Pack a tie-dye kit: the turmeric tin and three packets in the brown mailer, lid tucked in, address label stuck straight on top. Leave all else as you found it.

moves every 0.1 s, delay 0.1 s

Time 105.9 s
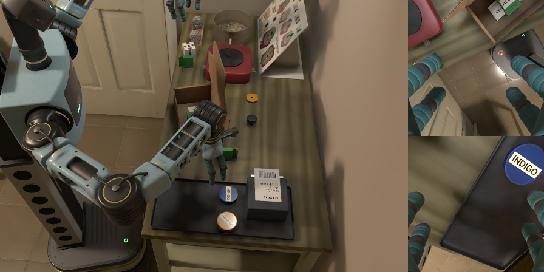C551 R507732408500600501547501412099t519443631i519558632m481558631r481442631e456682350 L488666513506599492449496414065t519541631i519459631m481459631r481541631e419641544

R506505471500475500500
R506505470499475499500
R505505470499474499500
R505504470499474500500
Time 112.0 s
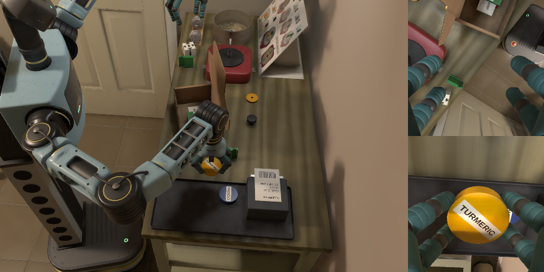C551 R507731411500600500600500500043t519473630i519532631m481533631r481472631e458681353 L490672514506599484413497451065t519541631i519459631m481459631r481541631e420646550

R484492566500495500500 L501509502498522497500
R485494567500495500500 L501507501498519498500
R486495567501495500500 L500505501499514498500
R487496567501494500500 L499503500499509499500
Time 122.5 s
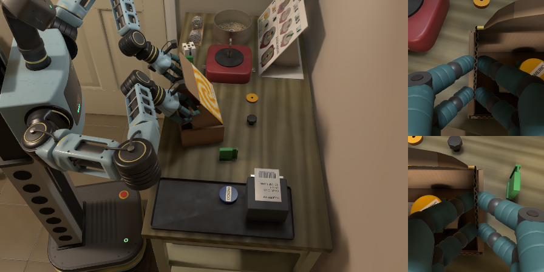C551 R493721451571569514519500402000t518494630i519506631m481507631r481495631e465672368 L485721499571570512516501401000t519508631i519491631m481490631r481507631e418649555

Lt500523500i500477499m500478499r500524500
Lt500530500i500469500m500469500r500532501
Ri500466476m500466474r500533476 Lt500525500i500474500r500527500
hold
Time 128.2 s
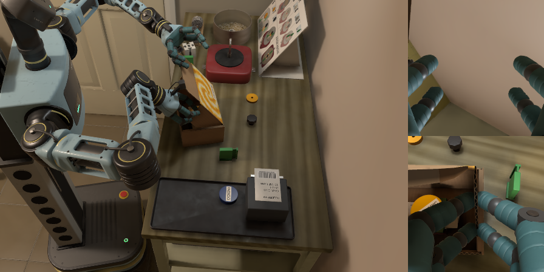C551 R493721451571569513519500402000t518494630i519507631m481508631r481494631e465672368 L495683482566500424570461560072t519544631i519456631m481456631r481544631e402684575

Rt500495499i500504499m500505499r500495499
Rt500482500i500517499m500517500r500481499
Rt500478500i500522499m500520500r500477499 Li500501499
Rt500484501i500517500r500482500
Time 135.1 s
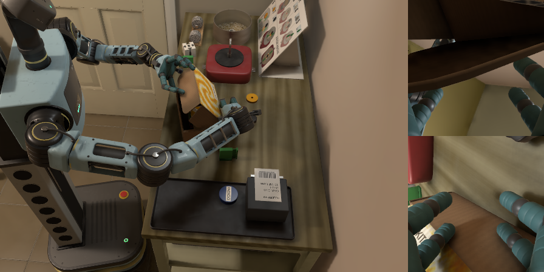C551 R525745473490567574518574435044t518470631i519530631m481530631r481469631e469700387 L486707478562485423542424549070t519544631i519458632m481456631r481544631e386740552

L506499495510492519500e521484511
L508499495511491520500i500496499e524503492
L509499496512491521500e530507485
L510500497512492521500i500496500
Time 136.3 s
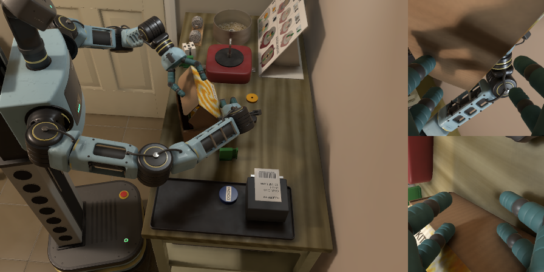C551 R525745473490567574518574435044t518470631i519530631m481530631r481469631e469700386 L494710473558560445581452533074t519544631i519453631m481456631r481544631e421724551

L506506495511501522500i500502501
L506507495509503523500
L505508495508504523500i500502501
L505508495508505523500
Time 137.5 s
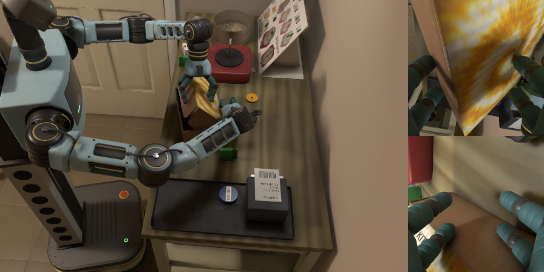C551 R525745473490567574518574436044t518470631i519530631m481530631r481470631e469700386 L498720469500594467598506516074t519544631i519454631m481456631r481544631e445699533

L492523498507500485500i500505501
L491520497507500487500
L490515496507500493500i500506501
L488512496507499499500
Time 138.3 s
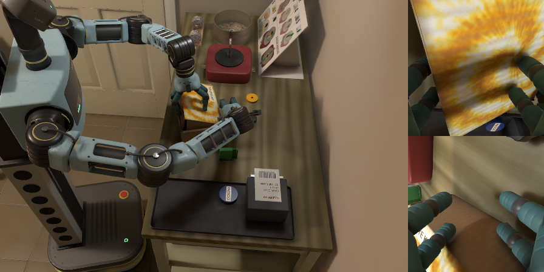C551 R525745473490567574518574436044t518470631i519530631m481530631r481470631e469700386 L492731468511598484598492517076t518548631i519456631m481456631r481544631e443701536

Re504473504 Lt500490501i500509500m500511500r500488500
Re504473507 L497502500i500508500m500509500r500492500
Re503473509 Lt500492501i500504500m500506500r500496500
Re502474512 Lt500493500i500502500m500503500r500498500e500502499
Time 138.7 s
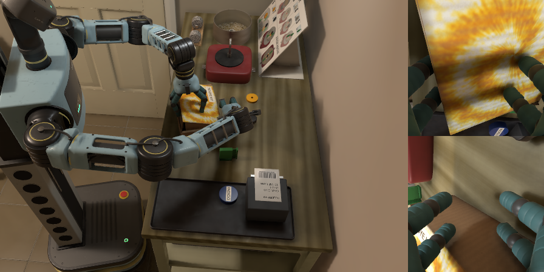C551 R525745473490567574518574436044t518470631i519530631m481530631r481470631e471692387 L491731467509599486598493516074t518548631i519458631m481459631r481538631e444701535

Re501475515 Lt500494500i500501500m500502500r500499500
Re501476517 Lm500501500r500501500
Re499477517 Lt500495501i500499500m500501500
R502495498500503499500 L497505499502499504500r500502500
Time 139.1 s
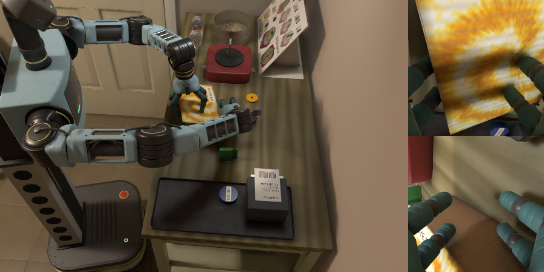C551 R525745473490567574518574436044t518470631i519530631m481530631r481470631e471683390 L491731467509599486599493516075t518549630i519457631m481458631r481539631e444701535

R506491495502507499500 L495510498505499507500m500501500
R511484491503512498500e498492481 L495514497507499507500e507493487
R516479488505517496500e497493471 L496515497507500506500t501493501i500503500m500504500r500497501e506491490
R517475485506521495500e494489465 L497512498505500504500t500490501i500507500m500508500r500493500
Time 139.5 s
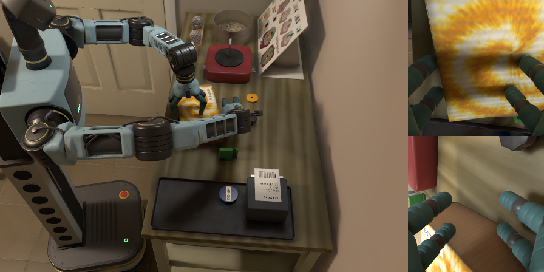C551 R528742472497565576514575436044t518470631i519530631m481530631r481470631e471678390 L490734467504600492599497516077t518549631i519456631m481458631r481540631e445700532

R516474481507523495500 L498507499503500503500t500492500m500506500r500496500
R512476477507523495500 L498506500i500505500m500502500r500501500
R508480472507523495500 L498505500t500494500i500503500m500498500r500504500
R505482468507523495500 L499500500500503502500t500495501i500501500m500497500r500505500
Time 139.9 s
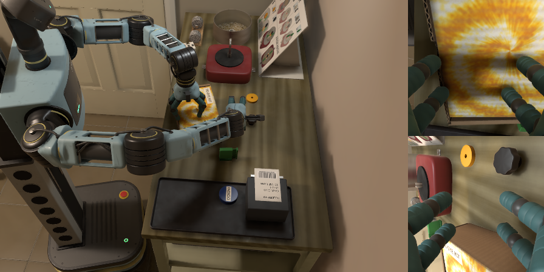C551 R533734465521559578502580439044t518470631i519530631m481530631r481470631e468673378 L489735467502600496599498516071t518546630i519459631m481463631r481536631e446698530

R502483465507523495500 L499493500500507501500t500496501m500496500e502491499
R500484464506523495500 L500483501501513500500t500497501i500500501r500503500e503481499
R499484463506523495500 L502472502502518499500i500499500m500497500e504470498
R499484464506523495500 L506470505503522499500t500502500i500497500m500496500r500504500e504466497
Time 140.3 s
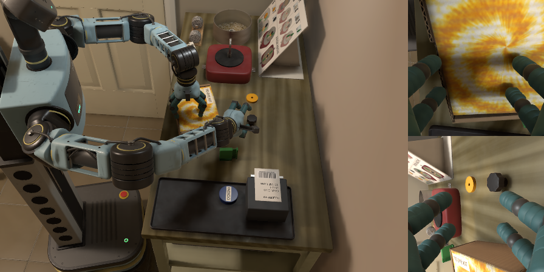C551 R535728453545551573492584447044t518470631i519530631m481530631r481470631e462668365 L490733467502600497600499507068t518542631i519459632m481459631r481540631e447695530

R499484464507523495500 L512474508504524499500e502472495
R500485465507523495500e489496486 L520482512504525498500e502480493
R500485465507523495500e484501477 L527489516504525498500
R500486466506523495500e486508477 L532494519504525498500
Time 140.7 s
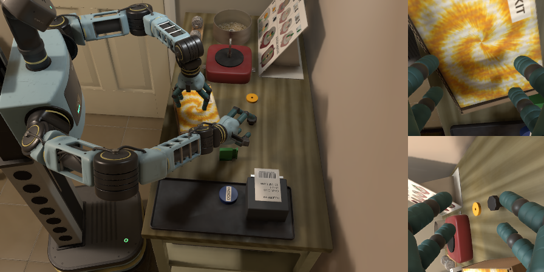C551 R536723441566542563484589457044t518470631i519530631m481530631r481470631e456664356 L494725469503600501598498479072t518544631i519456631m481456631r481544631e448686529

R500489467506523495500e488513479 L534497521504524498500
R500493470506524495500e492518482 L534498521504524497500
R500497473507524495500e497525487 L534498521504525497500
R500501477507524495500e500530489 L535498522505525497500
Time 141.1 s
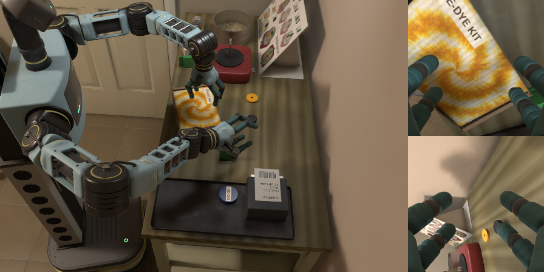C551 R537719430582534546479593469044t518470631i519530631m481530631r481470631e451667349 L506724476505600504588498453072t518544631i519456631m481456631r481544631e448683526

R500506479507523495500e504532495 L535499522505525497500
R500511482506523495500e508532501 L534499521504524497500
R499515485506524495500 L532498519504523497500
R499520489506524495500 L526498517504519498500
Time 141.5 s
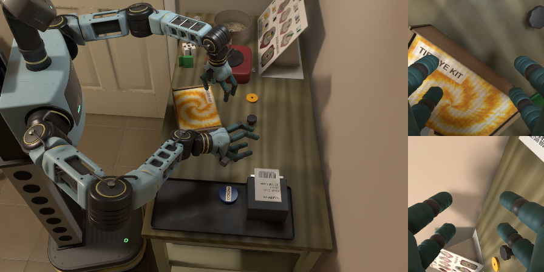C551 R537722422593527524477596482044t518470631i519530631m481530631r481470631e452677346 L518723483509599507571499430072t518544631i519456631m481456631r481544631e449681521

R499524493507524494500 L518499513503514498500
R499529496507523495500 L510499508
R499532499506522495500
R498528500505519496500
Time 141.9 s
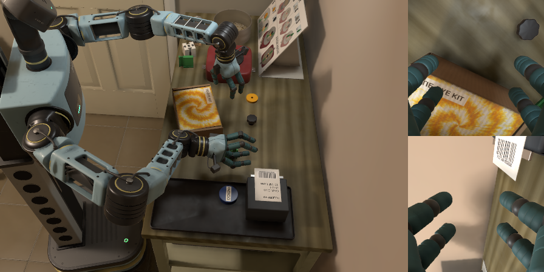C551 R538730419598521500479598495044t518470631i519530631m481530631r481470631e458684353 L524723486511599508560500420072t518544631i519456631m481456631r481544631e450680516

R498522501504514496500
R498513501502509498500
hold
hold
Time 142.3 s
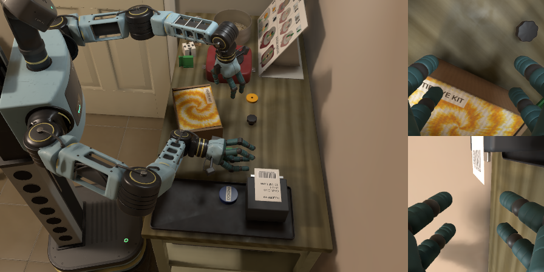C551 R538737419597517486483598502044t518470631i519530631m481530631r481470631e463691362 L525723487512599508560500420072t518544631i519456631m481456631r481544631e450680516

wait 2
R499499501
hold
R499499502 L498499502
R498499503
hold
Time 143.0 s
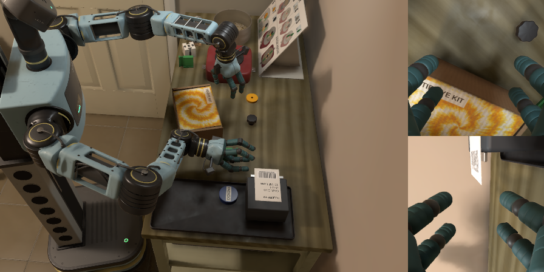C551 R538737419597518485483598502044t518470631i519530631m481530631r481470631e464691363 L525723487512599508560500420072t518544631i519456631m481456631r481544631e450680516

hold
R499499501
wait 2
R505501498t500505500i500495500m500495500r500504500
R510503495
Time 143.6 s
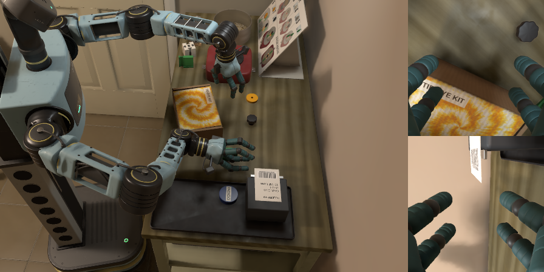C551 R538737419597518485483598502044t518470631i519530631m481530631r481470631e464691363 L525723487512599508560500420072t518544631i519456631m481456631r481544631e450680516

R514503492t500505500i500495500m500495500r500504501
R515503491t500505500i500495500m500495500r500504500
R514502491t500505500i500495500m500495500r500505500
R513502492t500505500i500495500m500495500r500505500
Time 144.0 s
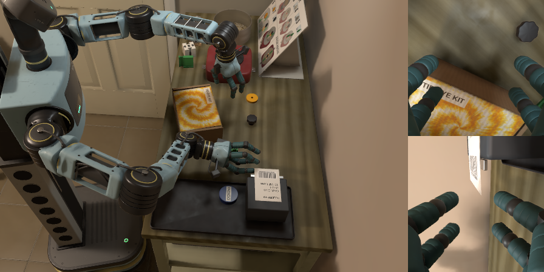C551 R542739417597517485483598502031t518477631i519524631m481524631r481475631e464692363 L525723487512599508560500420072t518544631i519456631m481456631r481544631e450680516

R510501493t500505500i500495500m500495500r500505500
R508501495t500505500i500495500m500495500r500505500
R505500497t500505500i500495500m500495500r500505500
R503500498t500505500i500495500m500495500r500505500
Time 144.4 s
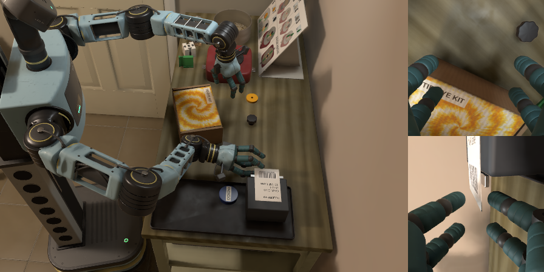C551 R546739414597517485483598502019t518483631i519518631m481518631r481481631e464692362 L525723487512599508560500420072t518544631i519456631m481456631r481544631e450680516

Rt500505500i500495500m500495500r500505500
Rt500505500i500495500m500495500r500505500
Rt500505500i500495500m500495500r500505500
Rt500505500i500495500m500495500r500505500
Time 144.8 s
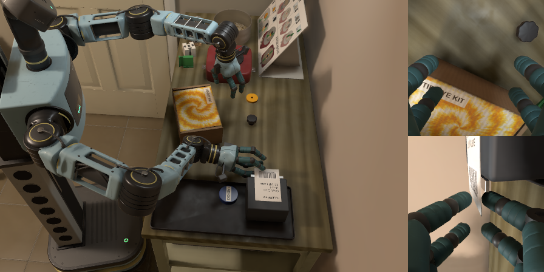C551 R547739414597518485483598502007t518489631i519513631m481513631r481486631e464692362 L525723487512599508560500420072t518544631i519456631m481456631r481544631e450680516

Rt500506500i500495500m500495500r500505500
Ri500495500m500495500r500505500
R499493500t500501500i500495500m500495500r500505500 L496500500t500489500i500511500m500511500r500488500
R499484500t500502499i500498499m500499500r500501500e500491499 L492500500500500499500
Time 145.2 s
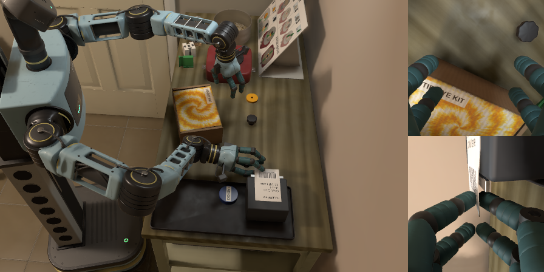C551 R547739414597518485483598502000t518494632i519508632m481507631r481492631e464692362 L524723487512599508560500420071t518544631i519456631m481456631r481543631e450680516

R500473500t500511494i500485492m500487493r500513493e499487497 L489500499500499499500t500489500i500511500m500511500r500488500
R499466501t500520488i500473483m500474483r500526483e498483494 L488499499500499498500t500488500i500512500m500512500r500488500
R495463505501496499500t500525484i500466475m500467475r500533476e495482491 L489499499t500488500i500512500m500512500r500488500
R488463509501491499500t500523485e491483485 Lt500496499i500507499m500507499r500493499
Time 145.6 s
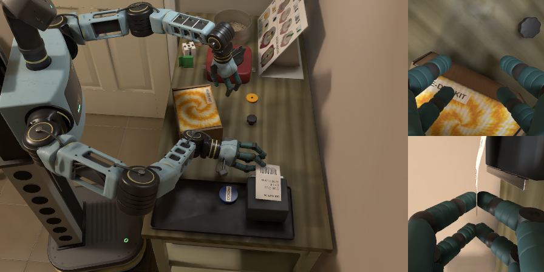C551 R547731414597518485483598502000t518496630i519507631m481505630r481495630e463688361 L522723486513599509560499420041t518528632i519471632m481471632r481528631e449680520

R482469514502486499500r500531477e487487479 Lt500488496i500520494m500520494r500481494
R476479518503481500500t500522486 Lt500496499i500506499m500506499r500495499
R472488522503478500500 L498500500t500490498i500513496m500513496r500487496
R470494523503476500500 Lt500503502i500494502m500494502r500506502
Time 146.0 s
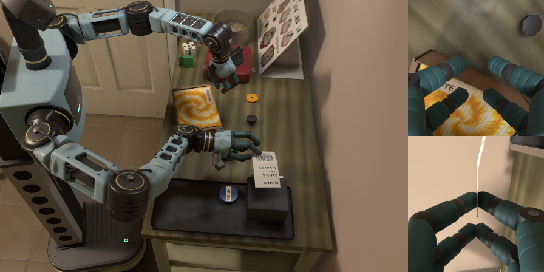C551 R541722419598518501482598502000t518496630i519506630m481504630r481495630e459683354 L521723486513599509560499420018t518518629i519484629m481484629r481516629e449680522

R469497524503475499500
R469498524504475499500 Lr500508503
R469498525504475500500
R470498525504475500500
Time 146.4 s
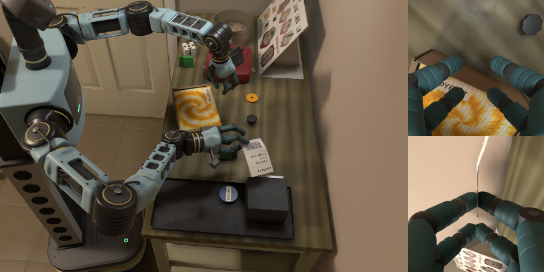C551 R532721427594516529483598501000t518496630i519506630m481504630r481495630e453683346 L521723486513599509560499420025t518521631i519480631m481479631r481520631e449680522

R470499525503475500500
R470499524503475500500
R470499524503475500500
R470499524504475500500
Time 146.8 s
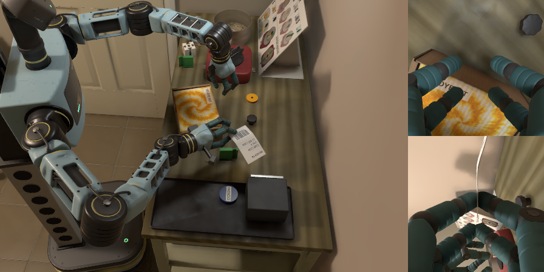C551 R522720436583515554482598500000t518496630i519506630m481504630r481495630e447685341 L521723486513599509560499420026t518521631i519479631m481479631r481521631e449680522

R470498525504475500500
R470499525504475500500
R471499525503475499500
R470499526503474499500e497519499
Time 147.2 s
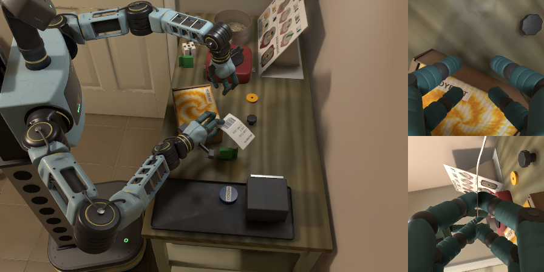C551 R512719444565511575483598500000t518496630i519506630m481504630r481495630e444688338 L521723486513599509560499420026t518521631i519479631m481479631r481521631e449680522

R472499523503476500500e499521502
R476501520502479500500e503511503
R479501519501482501500
R478501521502481500500
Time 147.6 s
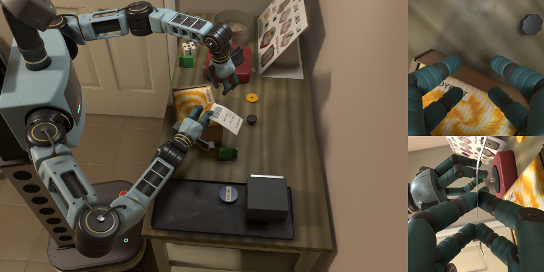C551 R503719451543508590484599499000t518496630i519506630m481504630r481495630e443693338 L521723486513599509560499420026t518521631i519479631m481479631r481521631e449680522

R474500524502479500500
R472500525503477500500
R470499525502475500500
R471499525502476500500
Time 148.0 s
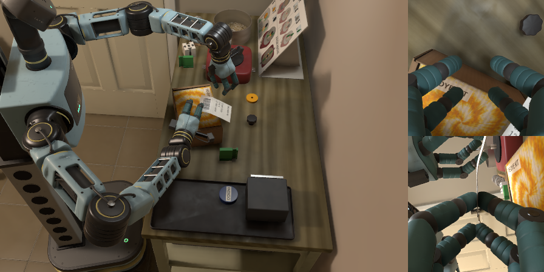C551 R495719459521505598484599499000t518496630i519506630m481504630r481495630e449688342 L521723486513599509560499420026t518521631i519479631m481479631r481521631e449680522

R473499524502477500500t500522487i500466475
R477499520502480500500
R483499515502485500500
R489499509501491500500
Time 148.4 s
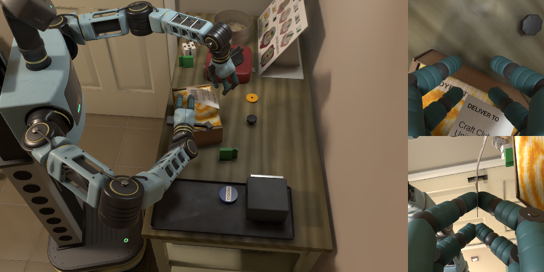C551 R486718466496502600484599497000t518496630i519506630m481504630r481495630e456682350 L521723486513599509560499420026t518521631i519479631m481479631r481521631e449680522

hold
R497499502
hold
hold
R499500501
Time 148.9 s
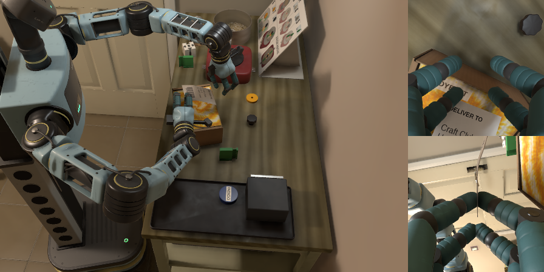C551 R484718468491501600485599497000t518496630i519506630m481504630r481495630e458681353 L521723486513599509560499420026t518521631i519479631m481479631r481521631e449680522

R499503501499500504500
R499507501499500508500
R500511501498500514500
R500513501497500518500
R501511501496500522500
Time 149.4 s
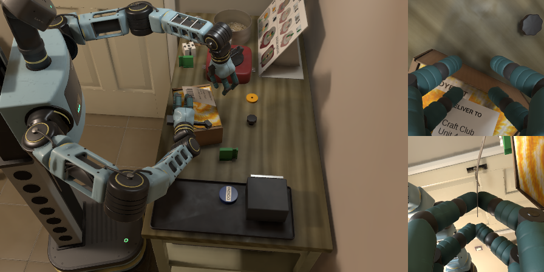C551 R484720468491502600477597496000t518496630i519506630m481504630r481495630e459682354 L521723486513599509560499420026t518521631i519479631m481479631r481521631e449680522

R501508501495500523500
R501505501495500524500
R501504501495500524500 L497500500
R501503501496500522500 L491503496
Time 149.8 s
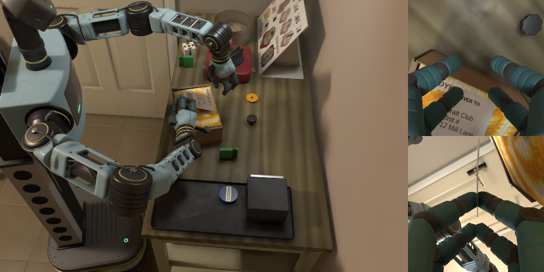C551 R485724468490504599453588492000t518496630i519506630m481504630r481495630e460680356 L521723486513599509560499420026t518521631i519479631m481479631r481521631e449680522

R501503501496500520500 L483508490
R501502501497500515500 L473515483500499500500
R500501501498500510500 L467520478
L471522481
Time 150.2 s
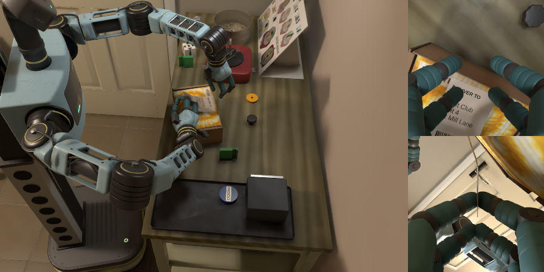C551 R486725468489506599434574488000t518496630i519506630m481504630r481495630e461678359 L517725483514599509561499420026t518521631i519479631m481479631r481521631e449681525

L479523487
L488521493
L494518497
L497511499
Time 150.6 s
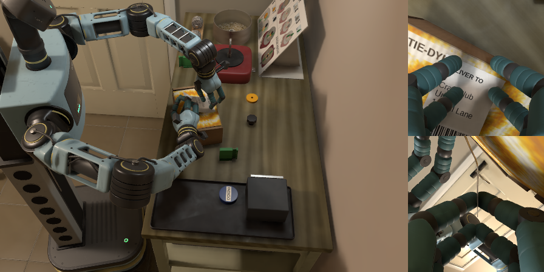C551 R486725469488506599430571488000t518496630i519506630m481504630r481495630e462678359 L509733478514599509561499421026t518521631i519479631m481479631r481521631e448685528

hold
L498507501
Rt500521487i500466473 Lr500502501
Lm500498502r500504502
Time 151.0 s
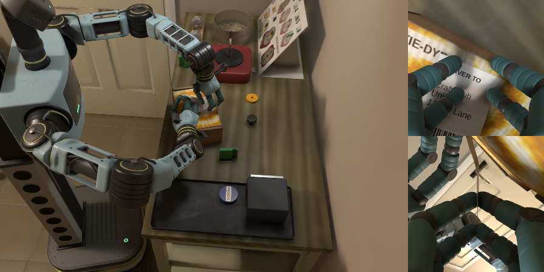C551 R486725468488506599431571488000t518496630i519506630m481504630r481495630e462678359 L508734477513599508561498421026t518521631i519479631m481480630r481519630e448686528

Lm500497502
Lr500505502
Lm500495502r500505502
R501500500 Lr500506502
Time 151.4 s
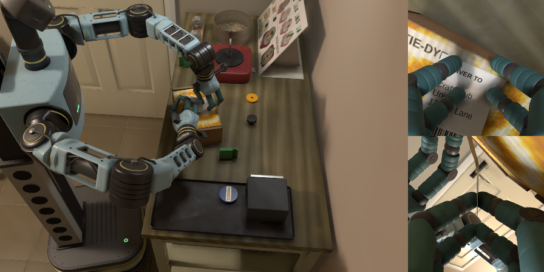C551 R486725468488506599431571488000t518496630i519506630m481504630r481495630e462678359 L508734477513599508561498421026t518521631i519479631m481481630r481519630e448686528

R501501500 Lm500494503
Lr500507503
Lm500493503
Lm500492503r500507503
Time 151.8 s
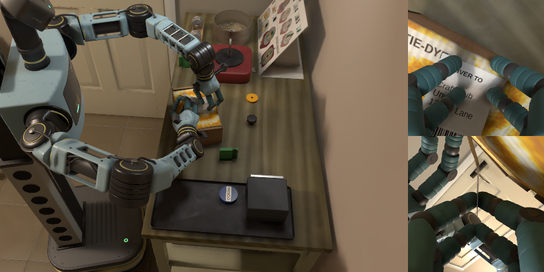C551 R486725468488506599431571488000t518496630i519506630m481504630r481495630e462678360 L508734478513599508561499421026t518521631i519479631m481482630r481520630e448686528

L501507501m500491503r500508503
hold
R501498500t500511494i500481489m500483490r500517490 Lm500490503
R501495500t501500500i500501500m500501500r500501500 Lr500509503
R498493500t500498500i500502500m500502500r500498500 Lm500489502r500510502
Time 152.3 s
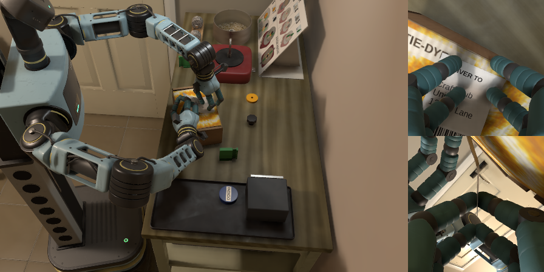C551 R486725468488506599431571488000t518496630i519506630m481505630r481495630e462678360 L508734477513599508561498421026t518521631i519479631m481481631r481519631e448686528

R492492499t500496500i500504500m500504500r500496500
R486491498t500488500i500510500m500509500r500490500 Lm500488502r500511502
R482489497500499500500t500488500i500512499m500509500 Lm500488503r500512503
R480489497i500512500m500508501r500493501 Lr500511503
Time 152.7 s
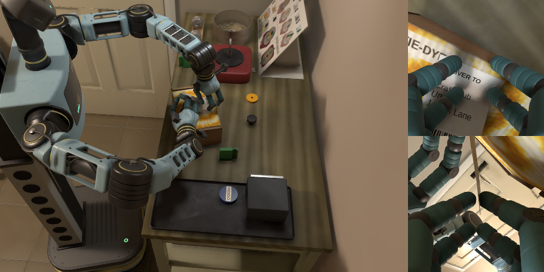C551 R485723468489506599430571488005t518490630i519511631m481510630r481490630e461677358 L508734477512599508561499421026t518521631i519479631m481478631r481520631e448686528

R482490498i500509500r500496501
R486492498t500499501i500506500 Lm500496502r500505501
Ri500501500 Lm500498502
R497499500i500496500m500501500 Lm500499502r500503501
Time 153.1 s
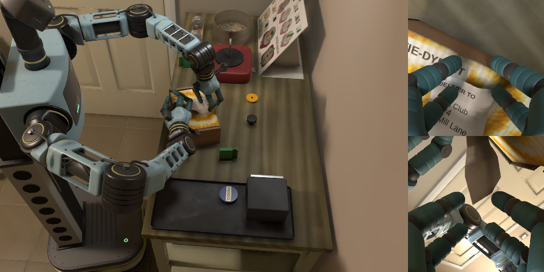C551 R479720467488506599431571487025t519482631i519523631m481517631r481483631e458675355 L508734477512599508561499421026t518521631i519479631m481473632r481525632e448686527

Ri500494500 Lm500500501
Lm500501501r500502501
Lm500502501r500501501
Lm500503501r500500501
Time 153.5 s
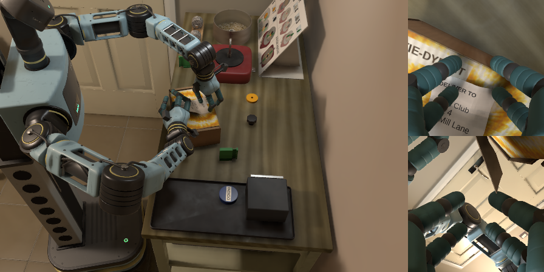C551 R478720467488506599431571487021t519482631i519519631m481518631r481483631e458675354 L508734477512599509561499421026t518521631i519479631m481473632r481525632e448686527

Lm500504501
R500501501498501499500 Lm500505500r500499500
R498502502496504498500 Lm500506500r500498500
R497503503493508496500 Lm500507500r500497500
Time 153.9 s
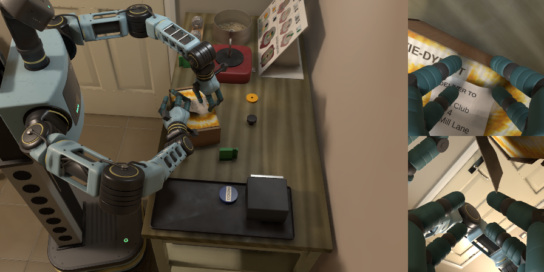C551 R478720467488507599431571487020t519482631i519518631m481518631r481483631e458675354 L508734477512599508561499421026t518521631i519479631m481473632r481525632e448686527

R495505505490511494500 Lm500508500
R494506506487513492500 Lr500496499
R491507507486514491500 Lm500509499r500495499
R489508507485514490500 Lm500510499r500494499
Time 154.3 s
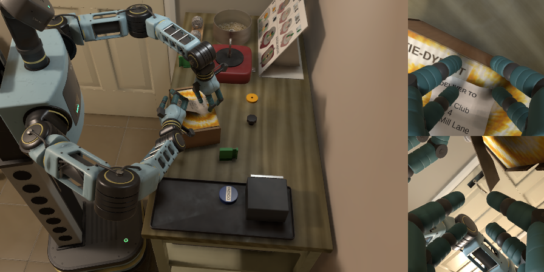C551 R477721468500517599434574487020t519482631i519518631m481518631r481483631e456676351 L508734477512599509561499421026t518521631i519479631m481474632r481525632e448686527

R489509505484514490500e484568483 Lm500511499r500494499
R492510502483515490500e487564492 Lm500511499
R497508501485516490500e494547502 Lr500494499
R503506503488515492500e501533509 Lm500512498
